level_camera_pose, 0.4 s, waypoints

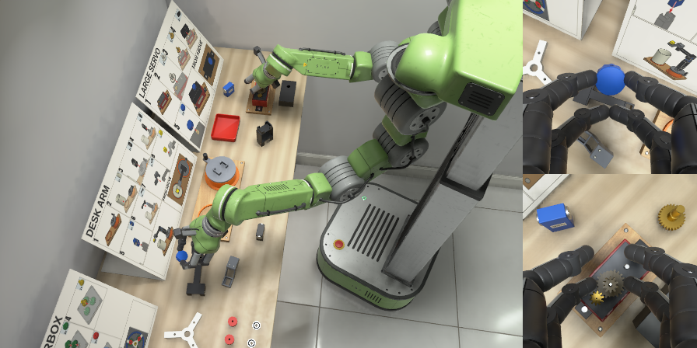R -43 1198 1066, -31 85 43, 81 0 59, 28, tips 18 -22 146, 18 22 147, -18 22 146, -18 -22 146. L -219 1122 417, -51 85 -14, -27 0 96, 23, tips 18 20 146, 18 -19 146, -18 -7 142, -18 7 142. Base. Camera 1276, -2 86 50, 100 3 0
R489799517469585543581500559028t500500500i500500500m500500500r500500500 L445781354449585486473500596023t500500500i500500500m500500500r500500500 B500500500

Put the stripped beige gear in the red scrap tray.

R489800516469585543581500559023t500503500i500496500m500497500r500504500 L445781354449585486473500596008t500489496i501516494m500502500r500498499
